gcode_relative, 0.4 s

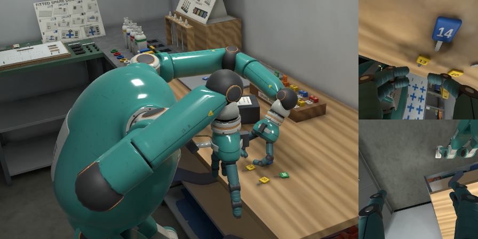R 203 -464 254, 0 0 -100, 0 100 0, 126, tips 0 -75 146, 12 74 147, -12 74 147. L 374 -32 34, -61 -20 -77, 52 -83 -19, 32, tips 0 25 130, 12 -24 131, -12 -24 131. Base. Camera 25 -1228 818, 10 89 -45, 99 -15 -8

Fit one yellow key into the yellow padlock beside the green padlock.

T2 G91 G1 X-1.5 Y-1.7 Z-4.8 A-0.3 B0.6 C-0.2 S32.0
